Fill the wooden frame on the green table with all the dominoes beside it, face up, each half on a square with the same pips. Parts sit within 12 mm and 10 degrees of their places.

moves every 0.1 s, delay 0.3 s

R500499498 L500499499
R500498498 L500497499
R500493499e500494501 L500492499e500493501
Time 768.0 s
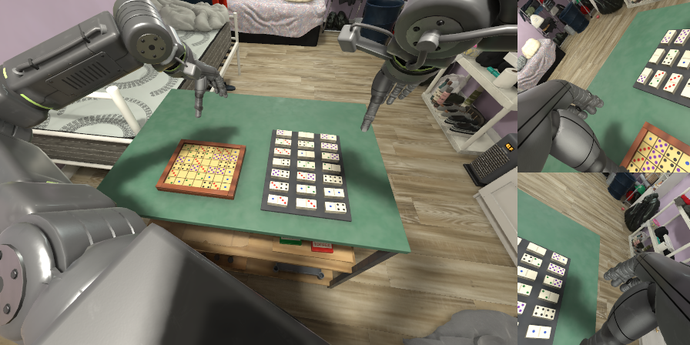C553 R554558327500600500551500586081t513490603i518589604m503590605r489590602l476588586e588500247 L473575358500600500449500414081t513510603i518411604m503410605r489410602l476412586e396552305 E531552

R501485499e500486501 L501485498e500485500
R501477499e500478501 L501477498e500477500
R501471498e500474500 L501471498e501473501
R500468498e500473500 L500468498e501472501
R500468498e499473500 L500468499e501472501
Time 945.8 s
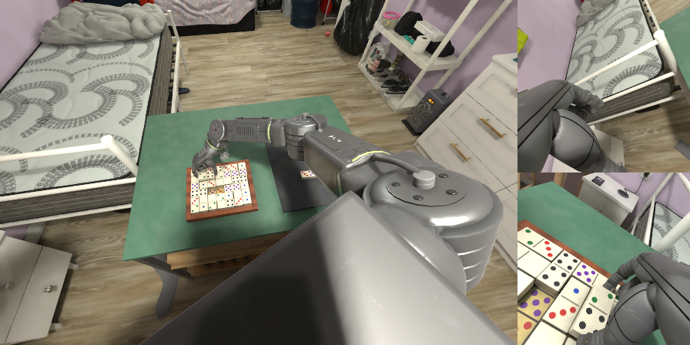C557 R452664351505598480401501484038t512505605i512573605m506537553r492536547l482535543e530590330 L373573257500600500557500418081t513510603i518411604m503410605r489410602l476412586e391550165 E465557

Rt500498500i500502500
Rt500497500i500502500
Rt500496500i500503500
Ri500503500m500499504r500500502l500499501
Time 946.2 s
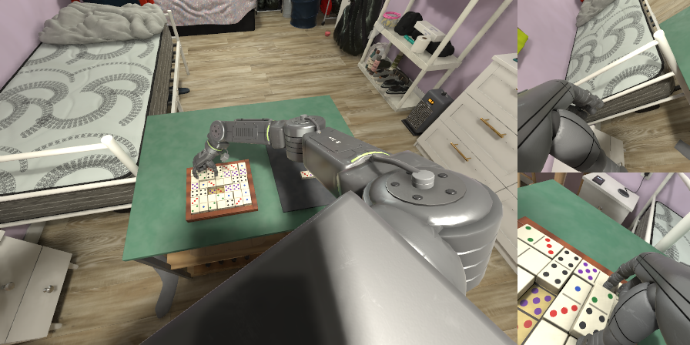C557 R452665351505598480401501484041t512503605i512575605m506537553r492536547l482535543e530591330 L373573257500600500557500418081t513510603i518411604m503410605r489410602l476412586e391550165 E465557

Rm500499506r500500503l500498505
R502498500m500499506r500497504l500499503
R502489499m500500505r500498505e504492505
R504480500501501500500r500500503l501499502
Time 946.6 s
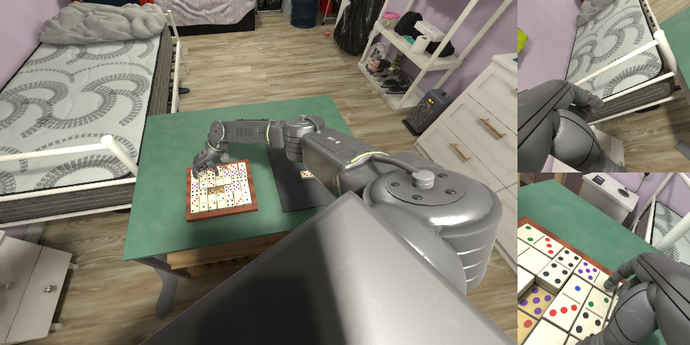C557 R452665351505598480401501484046t512499605i512579605m506536558r492536549l482533545e530591330 L373573257500600500557500418081t513510603i518411604m503410605r489410602l476412586e391550165 E465557

R514478500503506500500r500500503l501499503
R528484501505512500500t500502500i500497500m499500501r500500503l501499504
R548490502508521501500t500508500i500492500
R563494502510528500500t500511500i500488500m500500501
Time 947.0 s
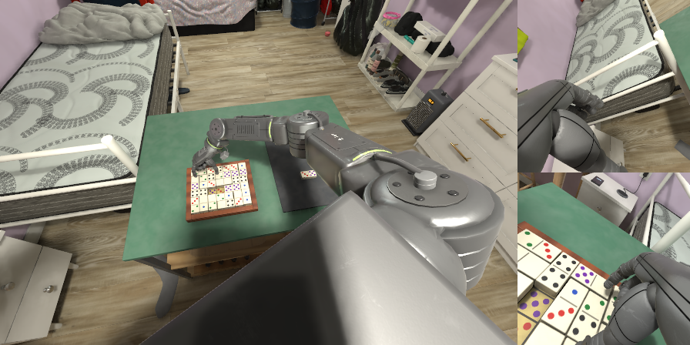C557 R455659351504598483401502487046t512499605i512579605m506536562r492534554l482533548e534588332 L373573257500600500557500418081t513510603i518411604m503410605r489410602l476412586e391551165 E465557

R573497500511532500500t500511500i500488500
R574498499510533499500t500510500i500495500
R573499499510533498500t500498500
R572500501511533496500t501502499i501494499m500500499r500500499l500501499
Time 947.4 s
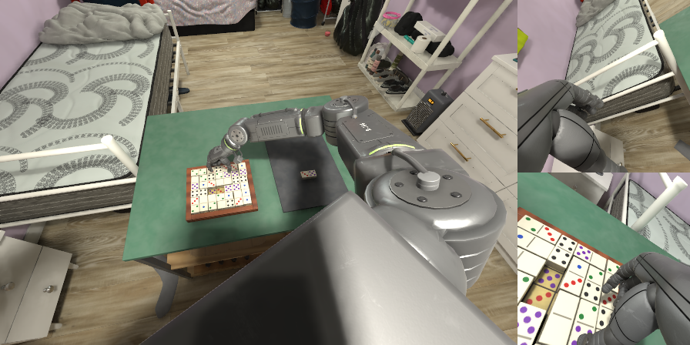C557 R475658353501600495402502520028t512511605i512565605m505536563r492534556l483532550e558580335 L373573257500600500557500418081t513510603i518411604m503410605r489410602l476412586e390551165 E465557

R572502503512534495500t501500500i500497500m499500500r500499500l500501500
R572503504512534494500t500504500i500499500r500499500
R572505504511535492500t500503500i500497500r499500500
R572506504509534491500t500508499i501492499m500500498r500501498l500500499
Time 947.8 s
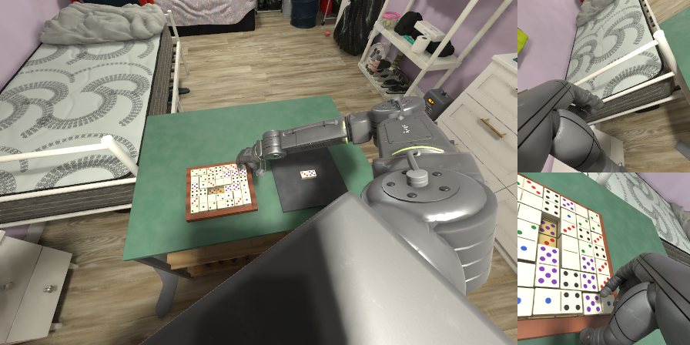C557 R497658353504600505415501552024t513513604i513562605m505536562r492534555l482533550e581578327 L373573257500600500557500418081t513510603i518411604m503410605r489410602l476412586e390550166 E465557

R572506505508535490500t500501500i500499500m501500500r500501500l500499500
R572506505507534489500i500504500
R569510505506533488500r500500501
R564514504505530489500t500499500
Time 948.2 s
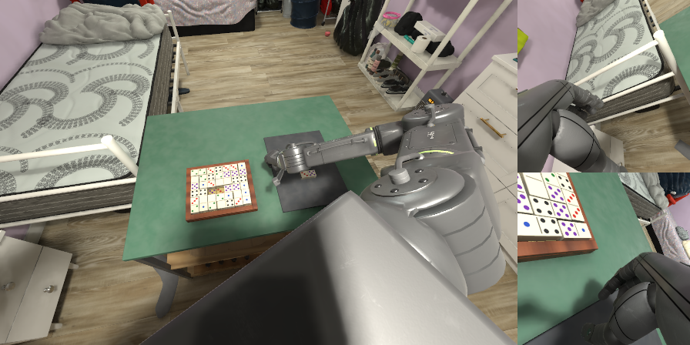C557 R522660355517598512443500582017t513518604i513558605m505536561r492534555l482533550e592575320 L373573257500600500557500418081t513510603i518411604m503410605r489410602l476412586e390550166 E465557

R552515503503525490500
R540514502502519492500
R524510501501512495500
hold
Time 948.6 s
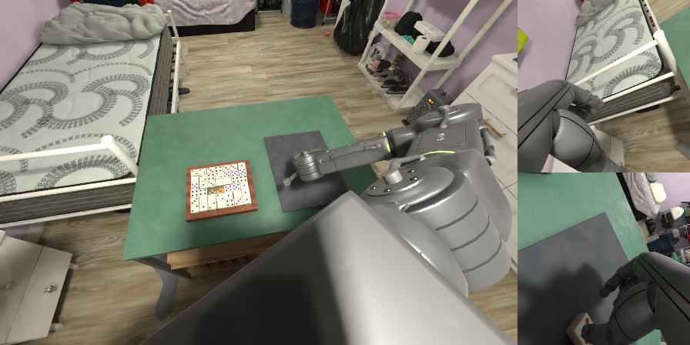C557 R545663356532594509475499597022t513516604i513563605m506536562r492534556l482532550e595574317 L373573258500600500557500418081t513510603i518411604m503410605r489410602l476412586e390550166 E465557

hold
hold
hold
hold
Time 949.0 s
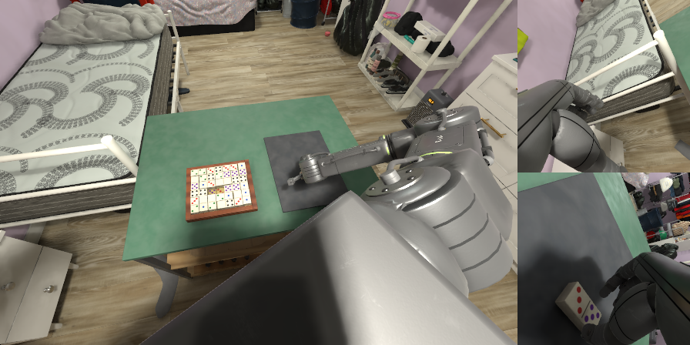C557 R551666357537593506485499599022t513516604i513563605m506536562r492534556l482532550e595575317 L373573257500600500557500418081t513510603i518411604m503410605r489410602l476412586e390550166 E465557

hold
hold
R500500499
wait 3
R500506500499500500500e494503504
R499513500t500503500i500498500
R499513501t500505500i500496500
R500509500t500505500
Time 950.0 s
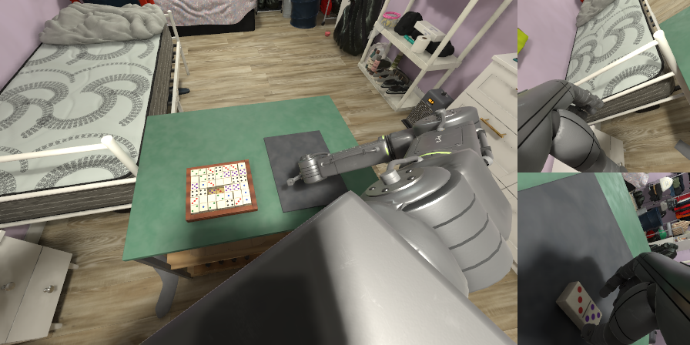C557 R551667357537593505485500599022t513516604i513563605m506536562r492534556l482532550e594576317 L373573258500600500557500418081t513510603i518411604m503410605r489410602l476412586e390550166 E465557

R500504499t500504500i500496500
Rt500504500i500496500
Rt500502500i500498500
Rt501506499i501493499m500500498r500500498l500501498
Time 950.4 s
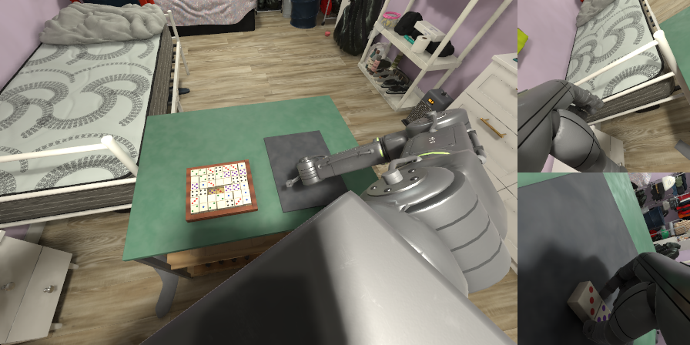C557 R551670357537593505485500599015t513520604i513560605m506536562r492534556l482532550e592578318 L373573257500600500557500418081t513510603i518411604m503410605r489410602l476412586e390550166 E465557

Rt501511497i501489497m500500497l501500498
R500499500500499500500t501510497r500500497l501500498
R494492498498494499500t501512497i501488497m500500497l501500498
R486485496497487499500r500500498
R476480494495477498500m500500497r500500498l500500498
R467479492493469498500r500500498l500500498
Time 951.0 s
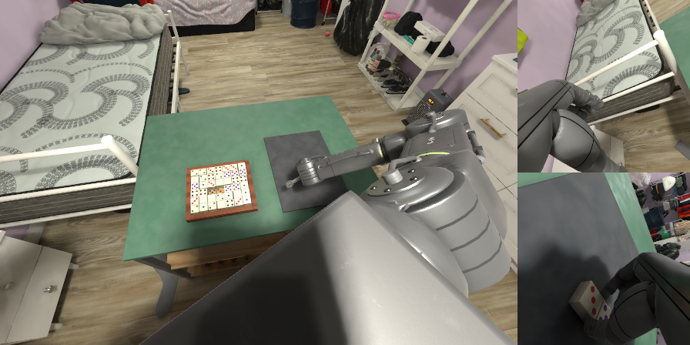C557 R550670357537593505484501599013t513522604i512558605m506536559r492534553l483533548e592577318 L373573257500600500557500418081t513510603i518411604m503410605r489410602l476412586e390550166 E465557

R462476491492464497500
R461475490493462496500m500500497r500500498l500501498
R461481489494462495500
R461489489495462495500
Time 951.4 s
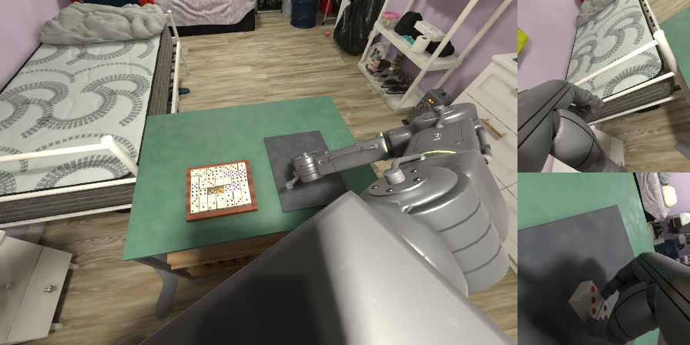C557 R540663355537592510453509588013t513522604i512558605m506536556r492534550l482533545e594573319 L373573257500600500557500418081t513510603i518411604m503410605r489410602l476412586e390550166 E465557

R461494489496461495500m500501499r500501498l500501499
R461495490497461496500
R461493490498460496500
R462493490498460497500
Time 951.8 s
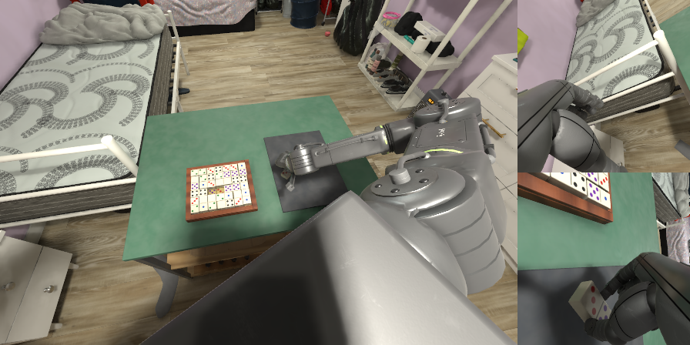C557 R526658351536591521420518557013t513522604i512558605m506537553r492534549l482534544e592573320 L373573257500600500557500418081t513510603i518411604m503410605r489410602l476412586e390550166 E465557

R462493489499459498500e485500512
R463495490499459499500t500512497r500501499e481499514
R463495490500459500500
R463497491500459501500
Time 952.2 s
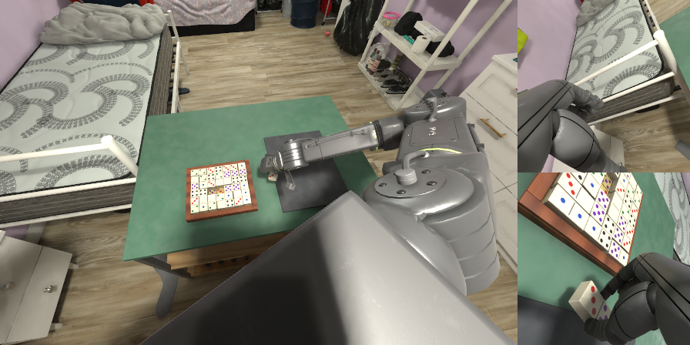C557 R510655348524590536403523507014t513522604i512558605m506537553r492535547l482535543e588574324 L373573257500600500557500418081t513510603i518411604m503410605r489410602l476412586e390550166 E465557

R463498490499458502500
R463499491498457503500
R464500492497457504500
R464501493496457504500
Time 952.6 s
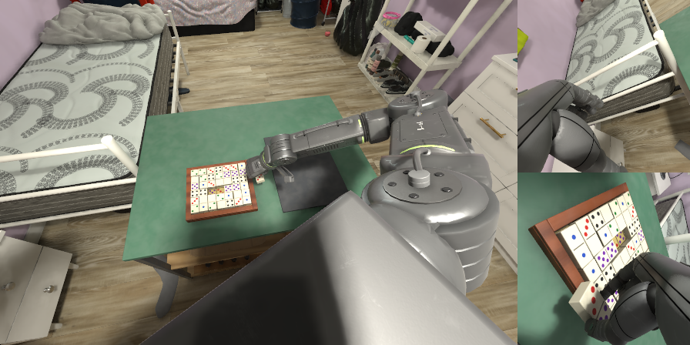C557 R499655345507590543409523466014t512522604i512558605m506537553r492536547l482535543e580573329 L373573257500600500557500418081t513510603i518411604m503410605r489410602l476412586e390550166 E465557

R464502493495456504500
R463503492494455504500
R462504492493455504500
R461506492492456504500
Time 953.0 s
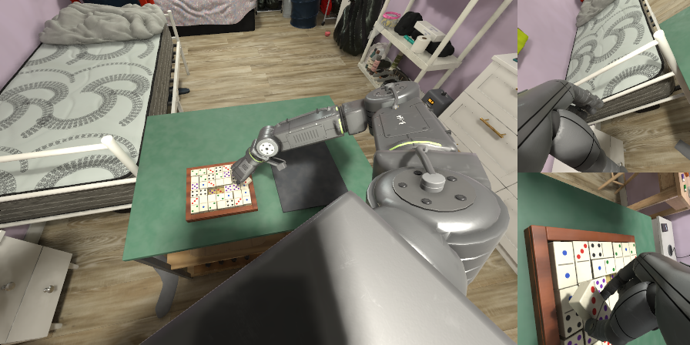C557 R484656343480592534442517420014t512522604i512558605m506537553r492536547l482535543e569574334 L373573257500600500557500418081t513510603i518411604m503410605r489410602l476412586e390550166 E465557

R463508493491458503500
R466510494492461502500
R472512495493467501500
R479513496495475500500
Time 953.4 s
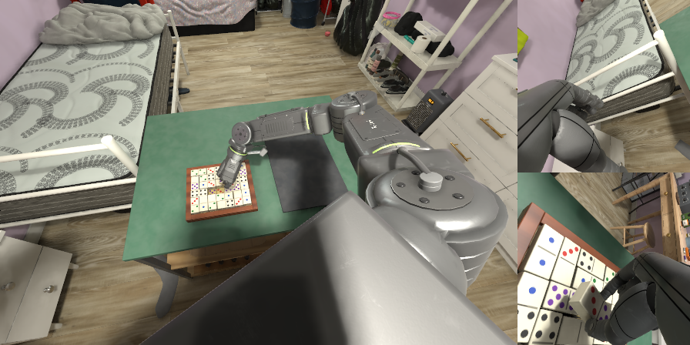C557 R470658339465593509490506401014t512522604i512558605m506537553r492536547l482535543e550582335 L373573257500600500557500418081t513510603i518411604m503410605r489410602l476412586e390551165 E465557

R489510497497486500500
R496505498500494500500
hold
hold
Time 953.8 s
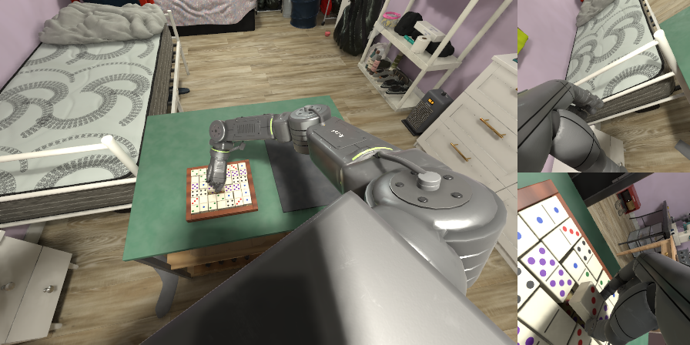C557 R463662338464593493517500401014t512522604i512558605m506537553r492536547l482535543e530587332 L373573257500600500557500418081t513510603i518411604m503410605r489410602l476412586e391551165 E465557

hold
hold
hold
R502499500
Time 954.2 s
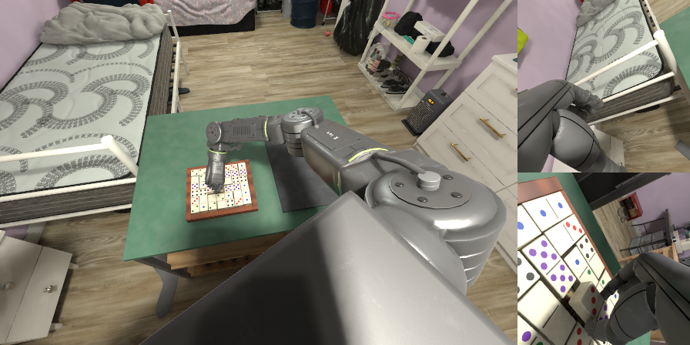C557 R463663337464593494518500402014t512522604i512558605m506537553r492536547l482535543e529587332 L373573257500600500557500418081t513510603i518411604m503410605r489410602l476412586e391551165 E465557

Re497497502
hold
R502499500
hold
hold
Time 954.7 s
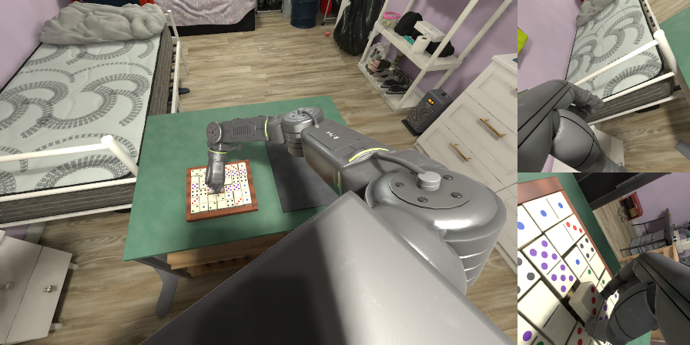C557 R463663338464593494518501402014t512522604i512558605m506537553r492536547l482535543e529587332 L373573257500600500557500418081t513510603i518411604m503410605r489410602l476412586e391551165 E465557

hold
R502501500499499500500
R502502499
R502504499
R501505499t501509498i502491498
